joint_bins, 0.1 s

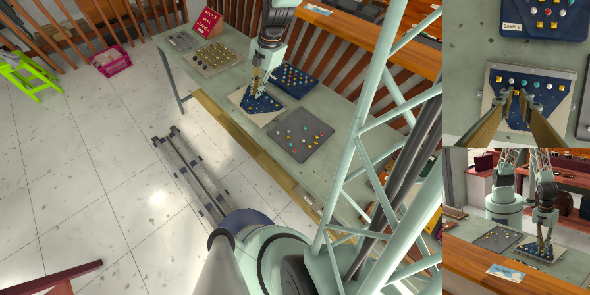R joints -33 35 107 0 38 53, 644 405 900, 0 0 -100, -34 -94 0, 19. Torso joints 48. Camera 34 243 1457, 38 24 -89, 52 -85 0

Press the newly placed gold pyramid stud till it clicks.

128 128 127 128 129 128 28 128
